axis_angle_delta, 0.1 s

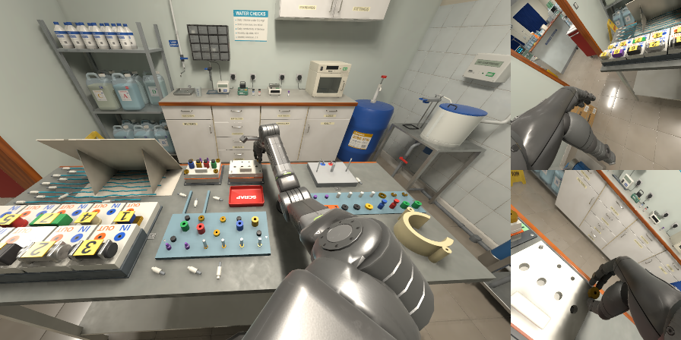R 524 -619 75, -1 0 -100, 81 -58 -1, 22, tips 12 27 124, 24 64 125, 6 64 124, -9 40 59, -21 40 53. L 260 523 423, 0 0 -100, -100 0 0, 96, tips 15 12 123, 21 -106 124, 4 -106 125, -13 -107 122, -28 -104 102. Base. Head -48 38. Camera 59 -64 575, 52 -59 -62, -74 -67 2

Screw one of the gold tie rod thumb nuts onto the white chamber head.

right position: 0.0 -0.1 0.0; rotation: 0.01 -0.02 1.00 28.5; gripper: 1.5; thumb: 0.3 0.5 0.0; index: 0.0 -0.3 0.0; middle: 0.0 -0.2 0.1; ring: -0.1 0.0 0.7; little: 0.0 -0.1 0.6
left position: 0.0 0.0 0.0
base: 0.0 0.0 0.0
